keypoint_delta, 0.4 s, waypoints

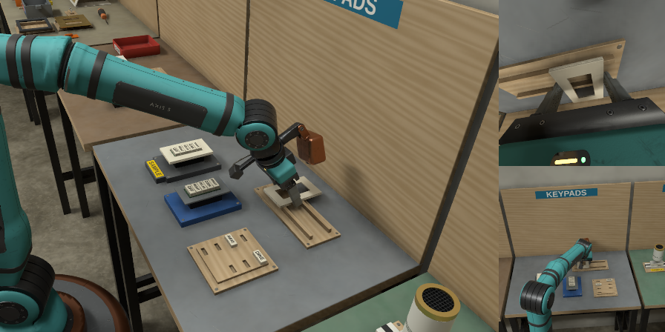R 115 641 859, 37 90 21, -49 0 87, 74. Camera 670, 2 55 83, 100 -4 0

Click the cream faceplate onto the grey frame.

R487456498494500509505501491
